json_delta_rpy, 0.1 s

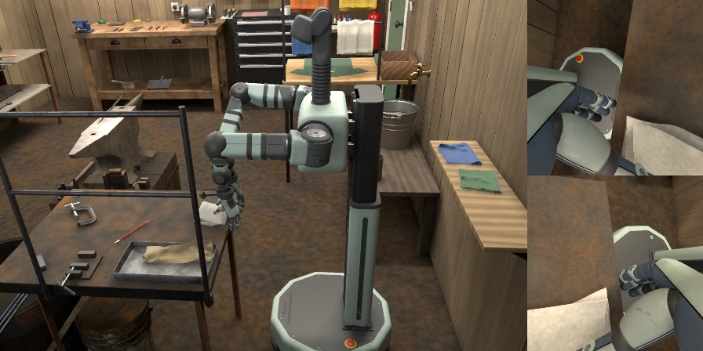R 424 -61 731, 40 33 -86, -74 -44 -51, 81, tips 13 -9 104, 18 88 105, 4 88 105, -10 89 102. L 420 53 735, 41 -31 -86, 75 -42 51, 81, tips 13 9 104, 18 -87 105, 3 -88 105, -11 -88 103. Base. Camera 62 1497 1724, 12 -87 -47, -99 -11 -4

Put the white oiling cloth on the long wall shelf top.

{"right": {"position": {"x": 0.0, "y": 0.1, "z": -0.7}}, "left": {"position": {"x": 0.3, "y": -0.4, "z": -1.0}}}
